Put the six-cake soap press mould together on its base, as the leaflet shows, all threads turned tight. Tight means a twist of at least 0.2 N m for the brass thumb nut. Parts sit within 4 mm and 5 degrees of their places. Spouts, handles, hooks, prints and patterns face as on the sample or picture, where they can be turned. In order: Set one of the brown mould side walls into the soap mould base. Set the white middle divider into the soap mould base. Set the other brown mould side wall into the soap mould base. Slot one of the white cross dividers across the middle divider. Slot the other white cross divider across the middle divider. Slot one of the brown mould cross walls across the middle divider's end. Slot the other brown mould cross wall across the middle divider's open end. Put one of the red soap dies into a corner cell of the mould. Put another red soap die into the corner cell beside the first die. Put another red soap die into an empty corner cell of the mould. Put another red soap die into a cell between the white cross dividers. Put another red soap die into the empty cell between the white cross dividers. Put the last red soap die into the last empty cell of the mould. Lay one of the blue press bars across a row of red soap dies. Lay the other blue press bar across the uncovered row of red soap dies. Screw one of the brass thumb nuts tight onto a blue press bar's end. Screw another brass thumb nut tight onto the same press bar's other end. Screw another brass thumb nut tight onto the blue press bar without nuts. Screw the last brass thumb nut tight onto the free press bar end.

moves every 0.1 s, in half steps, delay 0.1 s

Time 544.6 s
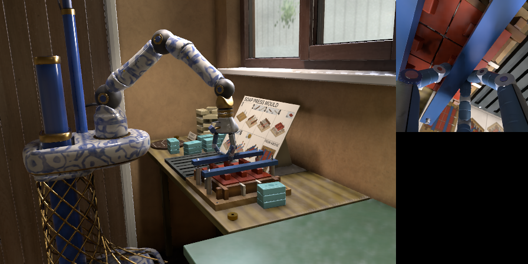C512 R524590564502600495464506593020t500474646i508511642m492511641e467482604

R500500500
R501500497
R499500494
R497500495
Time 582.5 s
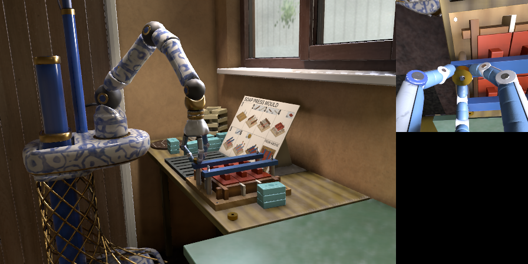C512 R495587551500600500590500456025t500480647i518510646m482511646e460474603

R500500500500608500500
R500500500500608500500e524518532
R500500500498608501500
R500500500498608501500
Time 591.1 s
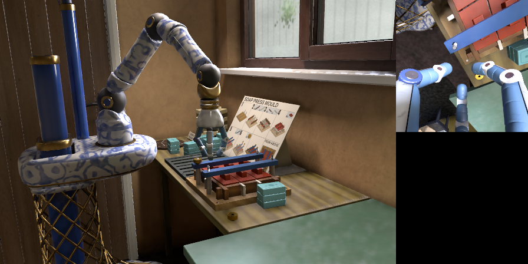C512 R507574520500600500581500441036t500474646i522513646m477513647e466469576

hold
hold
hold
R498500513500496500500t500497500i502502500m498502500
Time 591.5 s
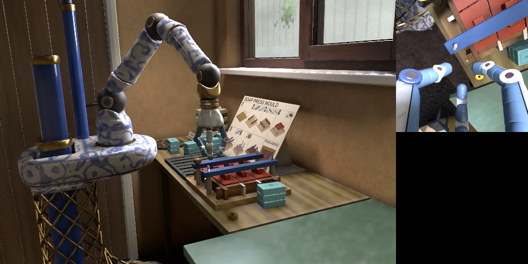C512 R507574520500600500581500441036t500474646i522513646m477513647e466469576

R496502528500492500500
R491506556500484500500
R489508579500476500500
R484510598500472500500
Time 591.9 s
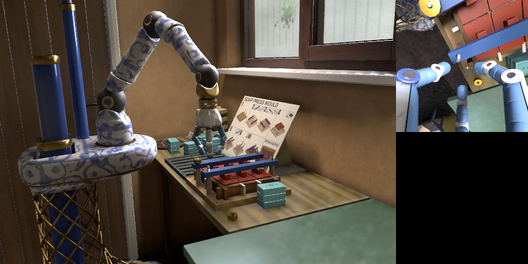C512 R506575530500600500587499450041t500471646i524514646m475515647e462466580

R483512608500468500500
R482512611501468502500
R482512611501468502500
R483512612501466502500
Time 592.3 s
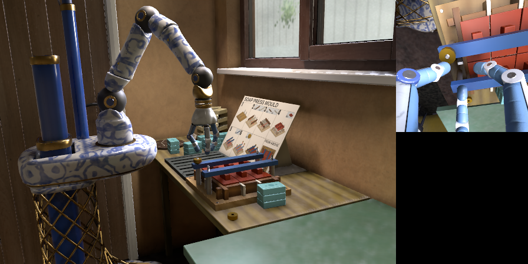C512 R502578553500600499596499471041t500471646i524514646m475515647e453460588

R483512612501466502500
R483512612503468501500
R483512612502468499500
R482512611500468500500
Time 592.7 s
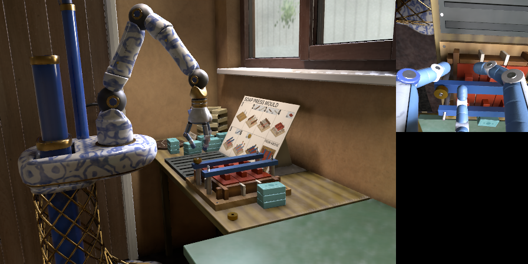C512 R499581577500600499600499495041t500471646i524515646m475515647e447458594

R483512612501466502500
R483514612503466501500
R482514611503468501500
R482512611503468501500
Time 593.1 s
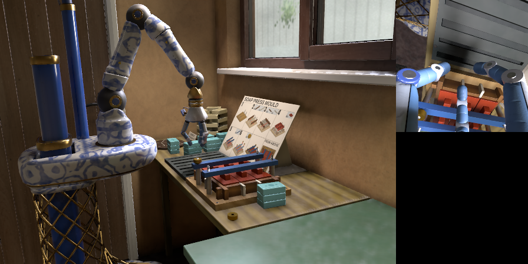C512 R495584600500600499598500519041t500471646i524515646m475515647e444458601

R483512612501468502500
R483512612500466500500
R482512611502466499500e497512546
R482512611503468501500
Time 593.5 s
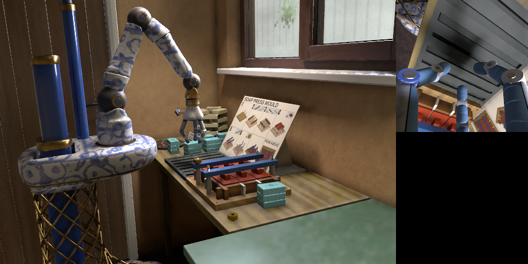C512 R492586624500600499591500542041t500471646i524515646m475515647e444460610

R482514611503468501500
R483514612503466501500
R482512611502466499500
R482512611502468499500
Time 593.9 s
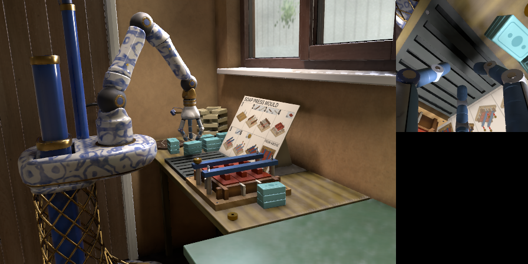C512 R488589647500600499578500563041t500471646i524515646m475515647e444464620

R482514611502468499500
R483514612503468501500
R484516610501468502500
R485526600501470502500
